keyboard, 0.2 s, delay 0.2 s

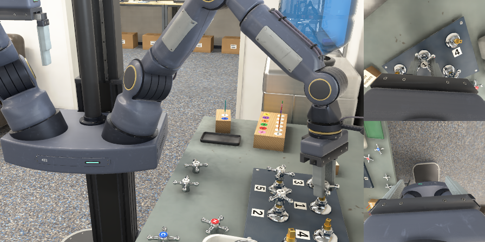R -319 148 692, 0 100 0, -100 0 9, 110. L 304 424 666, 9 99 -10, -76 0 -65, 29. Camera 495, 0 37 93, 100 0 0

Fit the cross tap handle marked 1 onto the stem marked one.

L> f4 x15
